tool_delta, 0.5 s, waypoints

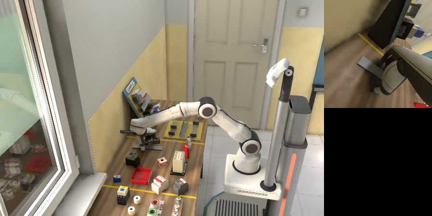R -147 1214 1633, 8 100 -1, 17 0 99, 29, tips 23 31 156, 23 102 158, 9 62 105, -14 57 93, -30 56 85. Camera 1215, -2 49 87, 100 3 0

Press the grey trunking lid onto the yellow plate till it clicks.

R501500503500500500499t500500500i500500500m500500501r500500501l501500500
